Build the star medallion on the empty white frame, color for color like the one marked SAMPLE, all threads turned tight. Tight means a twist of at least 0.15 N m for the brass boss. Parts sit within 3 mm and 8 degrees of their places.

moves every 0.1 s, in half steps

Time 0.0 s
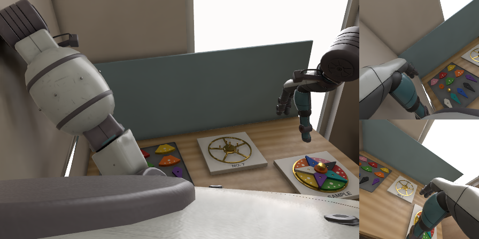C530 R574595408500600501491499600119t521486652i530630654m506630655e644524290 L420575421500600500510500400119t521513652i530370654m506370654e474606351

hold
R500492500 L500492500
R501476498e496476494 L501474498502500501500e497478497
R501454498502500501500e493450491 L500452496e492462492
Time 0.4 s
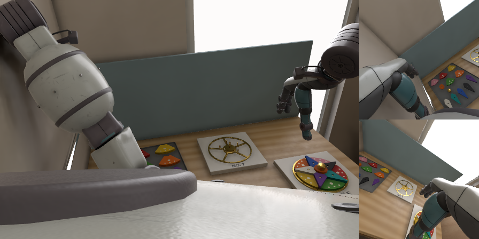C530 R574592409499600501491499600119t521486652i530630654m506630655e644522289 L420571421500600501510501400119t521513652i530370654m506370654e473605351

R499436497504500500500e490434487 L500434494e482448490
R500436496e489434489 L499434493503500499500e473452491
R499444497e491438492 L499444497e477458488
R500452500e491440492 L498452499e481458483
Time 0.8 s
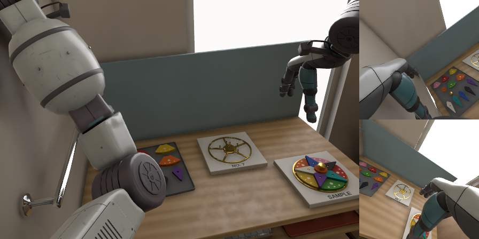C530 R574579408500600503491497600119t521486652i530630654m506630655e642509287 L420558420500600503510503400119t521513652i530370654m506370654e469594349

R500458500500500500500e489440491 L502458501e483458480
R502456501e487438490 L500456500e482456477
R501456498e484438491 L501458498e480458474
R499464497e483442495 L498466499e477462473
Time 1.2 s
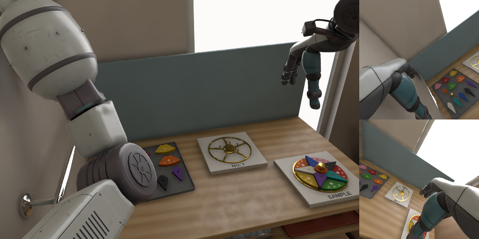C530 R574570408500600503491497600119t521486652i530630654m506630655e639496285 L420548420500600502510503400119t521513652i530370654m506370654e465585344

R499480502498500499500e480450500 L498482504498500499500e475472468
R500502506497500501500e479462508 L498504510e475486468
R501516509496500500500e486484512 L500520511496500498500e480506481
R500518504 L499522508
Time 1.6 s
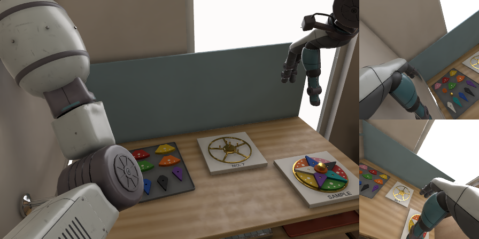C530 R574570408500600500491500600119t521486652i530630654m506630655e635488286 L420550421500600500510500400119t521514652i530370654m506370654e460581338

hold
R502488501
hold
Rm500499500
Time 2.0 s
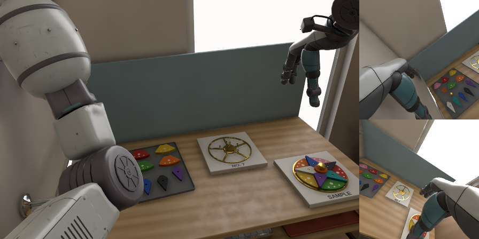C530 R574570408500600500491500600119t521486652i530630654m506630655e635489287 L420549421500600500510500400119t521514652i530370654m506370654e460582339

Ri498500500m500485501
Ri495500500m500447484
Ri493500499m502430455
Ri494500499m503447446 L502498501
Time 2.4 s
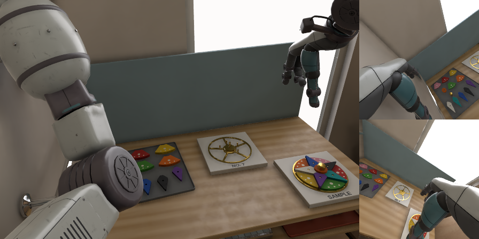C530 R574570409500600500491500600096t521486652i525629653m506576637e635489287 L420550421501600500510500400119t521514652i530370654m506370654e460582339

Rm502478461
hold
Rm500498492
Rm500500494
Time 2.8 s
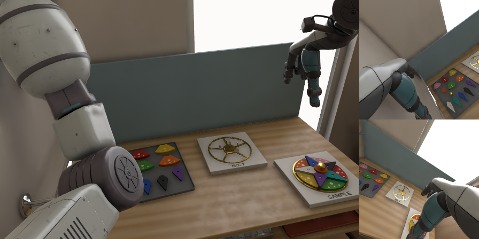C530 R574570408500600500491500600085t521486652i522629653m508554596e635489287 L420549421501600500510500400119t521514652i530370654m506370654e460582339

L504504500
L523522492e496534490
L547544481e487570479
L571568471e495596465
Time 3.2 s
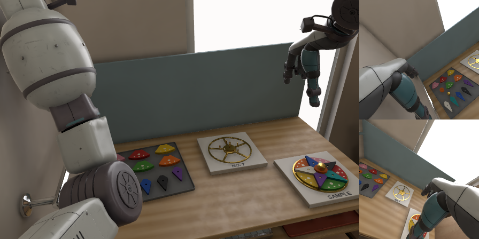C530 R574570409500600500491500600085t521486652i522629653m508554593e635489287 L426555419500600501510501400119t521514652i530370654m506370654e459589337

L587584465e519602456
L596590463e530600450
L598592463e521600446
L595590464e500598444
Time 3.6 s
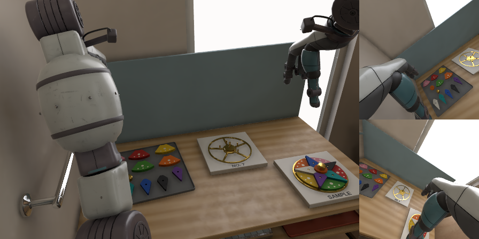C530 R574570408500600500491500600085t521486652i522629653m508554593e635489287 L443571412500600501510501400119t521514652i530370654m506370654e463610327

L591586465e476592444
L579578468e462578451
L563564475e460558461
L537538485e474532478
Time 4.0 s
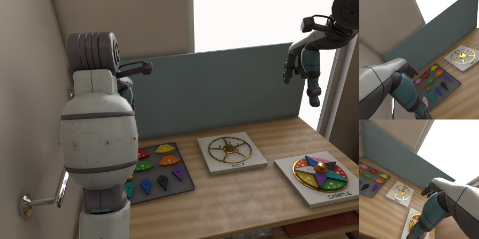C530 R574570408500600500491500600085t521486652i522629653m508554593e635489287 L459587406499600501510501400119t521514652i530370654m506370654e457626317

hold
L503502499
hold
L500498500500500500500
hold
R505500498500502500500
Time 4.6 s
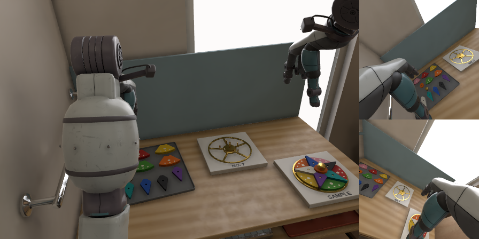C530 R574570408500600500491500600085t521486652i522629653m508554593e635489287 L461589405500600501510501400119t521514652i530370654m506370654e456627316

R512500497502504501500
R519500495502504501500
R527502492502506501500
R535502489499508502500
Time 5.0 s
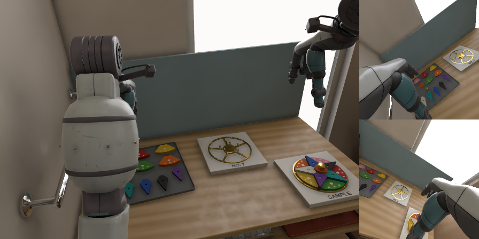C530 R576570408499600501493499600085t521486652i522629653m508554593e637490284 L461589405500600501510501400119t521514652i530370654m506370654e456627316

R540504487501508503500
R545504486501510503500 L500500500
R548508484501512503500e530526471
R552510481501514503500e534532467
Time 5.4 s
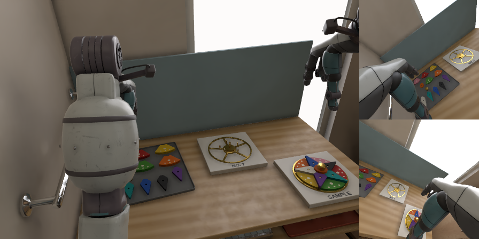C530 R586571405497600502501498600085t521486652i522629653m508554593e643494279 L461589405500600501510501400119t521514652i530370654m506370654e456627316

R556516476500514504500
R558518475500514504500
R558520475500516504500
R555524473502516505500
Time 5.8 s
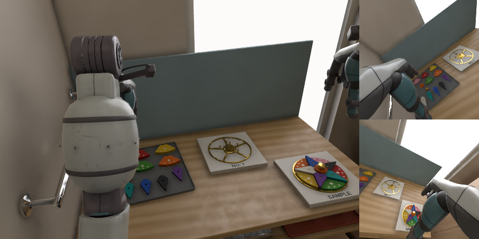C530 R598575400494600503511497599085t521486652i522629653m508554593e650502271 L461589405500600501510501400119t521514652i530370654m506370654e456628316

R551530472501516507500
R547534470501516509500
R543538470501516509500
R536544472501516509500e533574464
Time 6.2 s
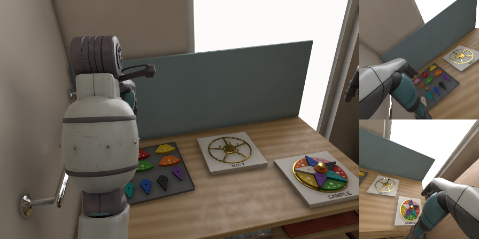C530 R606580395489599505521497598085t521486652i522629653m508554593e658514262 L461589405500600501510501400119t521514652i530370654m506370654e456628316

R528548475500516511500e531582468
R518552477502516512500
R509552480502516512500
R497556481502514512500
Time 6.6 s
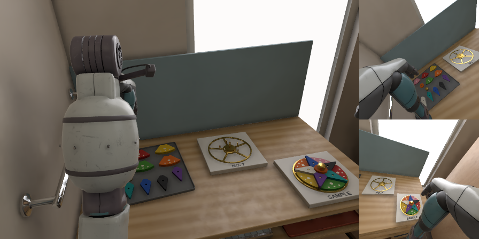C530 R611592389481598508534499594085t521486652i522629653m508554593e664532256 L461589405500600501510501400119t521514652i530370654m506370654e456627316

R485554485501512513500e514596488
R474556489501512513500e509602495
R469560491499510513500e502600501
R467568490496510509500e497596507
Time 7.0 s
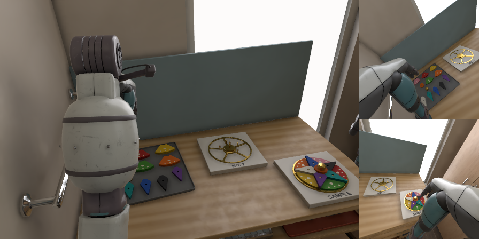C530 R608601387473596511541501591085t521486652i522629653m508554593e665552254 L461589405500600501510501400119t521514652i530370654m506370654e456628316

R466570492493508506500e490594518
R459568494490506502500e487586525
R450566496491504501500e481584533
R440564498491502501500e477584540
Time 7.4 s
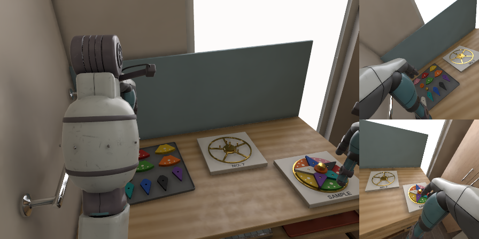C530 R600615386470595507546508589085t521486652i522629653m508554593e663570259 L461588405500600501510501400119t521514652i530370654m506370654e456628316

R433552504494502500500e476574542
R426548506492500499500e470570550
R420542505e466564555
R419534507495496496500e464556559
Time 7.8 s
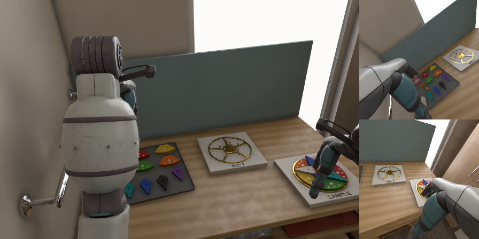C530 R584627386470595502546513588085t521486652i522629653m508554593e657585269 L461589405500600501510501400119t521514652i530370654m506370654e456627316

R422532506494496493500e463548561
R425526507494496493500e463538562
R427518508495494491500e462530560
R428518506496494490500e462526560
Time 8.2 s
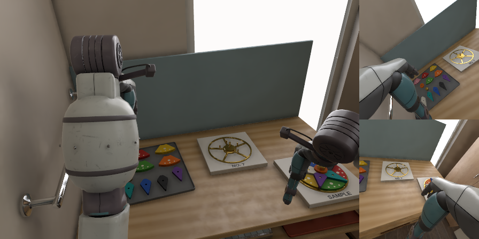C530 R568633387475597498544514589085t521486652i522629653m508554593e649593281 L461589406500600501510501400119t521514652i530370654m506370654e456627316

R430510505498494488500e462520560
R433506504500494489500e462516558
R435502505500494489500e463512556
R437498506500494489500e461506555
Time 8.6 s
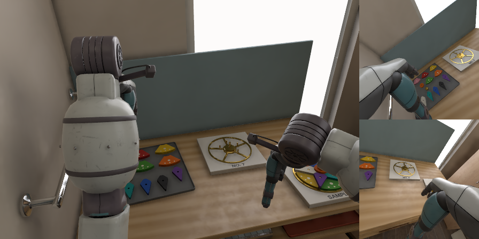C530 R555635388482598496541511590085t521486652i522629653m508554593e642597293 L461589405500600501510501400119t521514652i530370654m506370654e456628316

R441496506500494489500e463502552
R446496503502494490500e466500549
R451496503502496490500e468500545
R455494503502496490500e469498541
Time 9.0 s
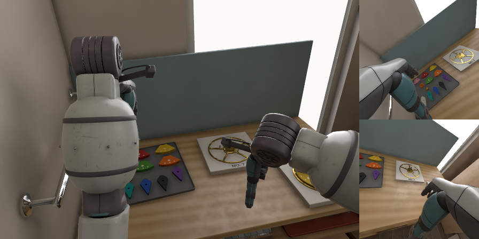C530 R544634389490599496539507592085t521486652i522629653m508554593e634597303 L461589405500600500510500400119t521514652i530370654m506370654e456628316

R461486505504496491500e471492538
R465492500503496493500e475494533
R470494500503496493500e479496528
R473492502503496493500e480494526
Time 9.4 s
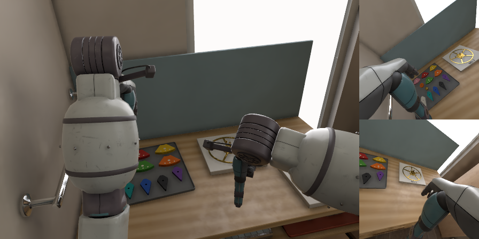C530 R536632390496600499537503593085t521486652i522629653m508554593e629596310 L461589405500600500510500400119t521514652i530370654m506370654e456628316

R480490502502498494500e482492521
R485496500502498496500e487494516
R489498500e491498511
R494498500501500498500e492498508
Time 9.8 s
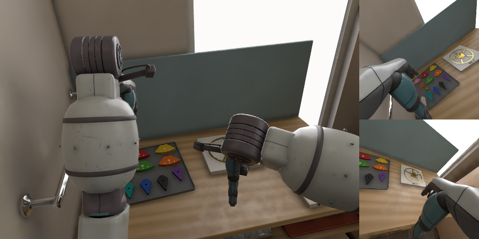C530 R533631390499600500535500594085t521486652i522629653m508554593e627595313 L461589405500600500510500400119t521514652i530370654m506370654e456628316

hold
hold
R500502500
hold
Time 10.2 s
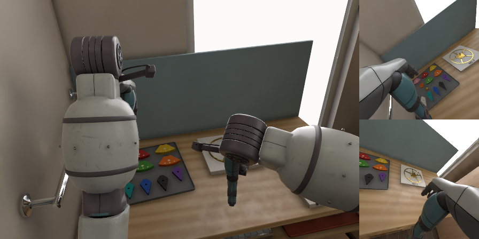C530 R533631390500600500536500593085t521486652i522629653m508554593e626595313 L461589405500600500510500400119t521514652i530370654m506370654e456628316

hold
hold
hold
B500498502
B500496504
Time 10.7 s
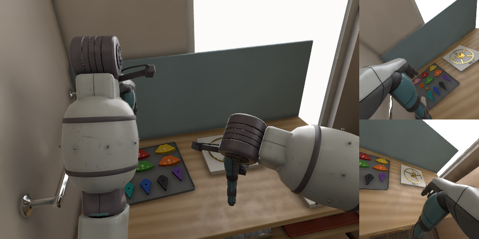C530 R532631390500600500535500594085t521486652i522629653m508554593e626595314 L460589405500600501510501401119t521514652i530370654m506370654e456627316

B501493507
B501490510
B501487513
B501484515
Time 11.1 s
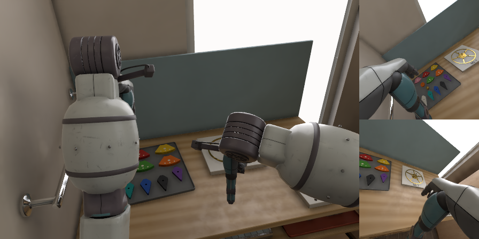C530 R532631392500600500532500595085t521486652i522629653m508554593e627595318 L459589405500600501513501401119t521514652i530370654m506370654e457627316

B501481518
B502478521
B502476523
B502474525
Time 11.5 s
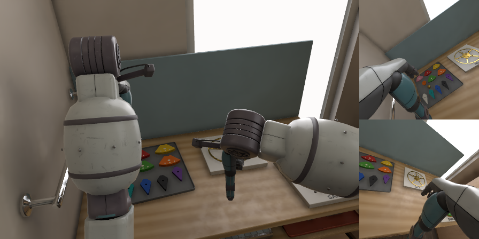C530 R531631396500600500527500596085t521486652i522629653m508554593e630595327 L458589404500600501519501402119t521514652i530370654m506370654e461627315

B502472527
B503470530
B503467532
B503465534
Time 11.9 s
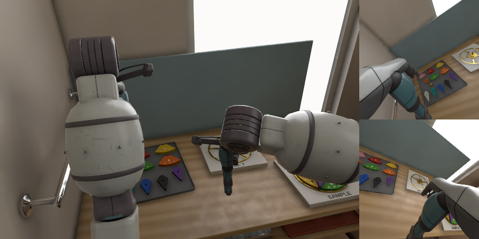C530 R528631400500600500518500598085t521486652i522629653m508554593e634595340 L455589403500600501527501404119t521514652i530370654m506370654e465627314

B503464535
B504463536
B504461538
B504460539
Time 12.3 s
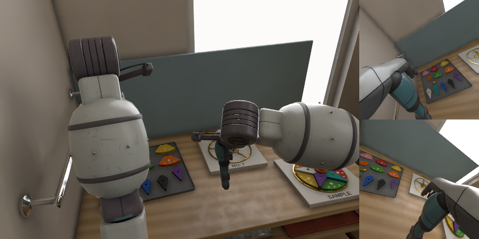C530 R525631406500600500508500600085t521486652i522629653m508554593e636595357 L452589401500600501537501407119t521514652i530370654m506370654e472627314

B504459540
B504459540
B504458541
B504458541
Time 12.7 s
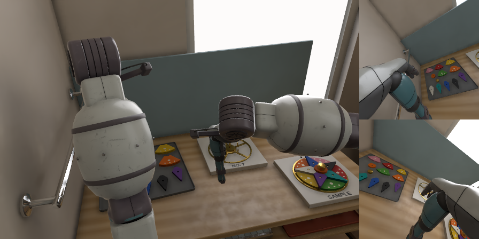C530 R522631412500600500498500600085t521486652i522629653m508554593e637595376 L450589399500600501546501411119t521514652i530370654m506370654e478627314

B504457542
B504457541
B504458541
B504459540
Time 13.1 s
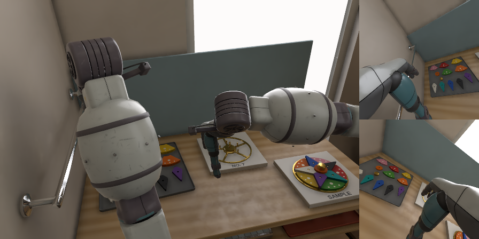C530 R517631418500600500485500599085t521486652i522629653m508554593e636595395 L447589396500600501558501418119t521514652i530370654m506370654e485628315

B504459540
B504460539
B504461538
B504463536
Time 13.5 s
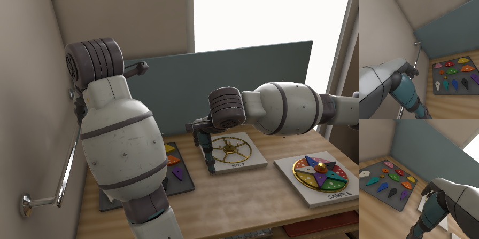C530 R511631422500600500474500597085t521486652i522629653m508554593e632595413 L444589393500600501566501425119t521514652i530370654m506370654e492628317

B503464535
B503466533
B503468531
B503470529
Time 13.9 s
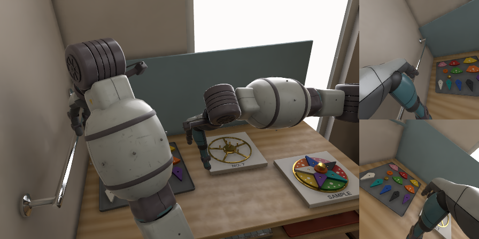C530 R507631426500600500465500594085t521486652i522629653m508554593e628595428 L442589390500600501573501432119t521514652i530370654m506370654e497628319

B502472528
B502474525
B502477523
B502479520
